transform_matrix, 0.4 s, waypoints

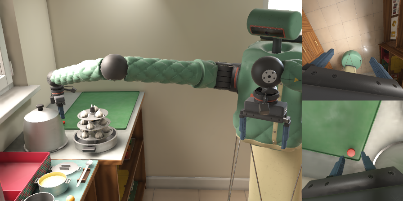R 422 -1023 72, -1 1 -100, 58 82 0, 50. L 686 132 323, 0 0 -100, 0 -100 0, 110. Base. Camera 1647 388 830, -77 -52 -36, -54 84 -5
right matrix: -0.816 0.578 -0.012 0.422 0.578 0.816 0.015 -1.023 0.019 0.005 -1.000 0.072; gripper: 0.050
left matrix: 1.000 0.000 -0.002 0.686 0.000 -1.000 0.001 0.132 -0.002 -0.001 -1.000 0.323; gripper: 0.110
base: 0.000 0.000 0.000

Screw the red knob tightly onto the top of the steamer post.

right matrix: -0.816 0.579 -0.001 0.421 0.579 0.816 -0.005 -1.030 -0.002 -0.005 -1.000 0.024
left matrix: 1.000 0.001 -0.002 0.686 0.001 -1.000 0.001 0.132 -0.002 -0.001 -1.000 0.323
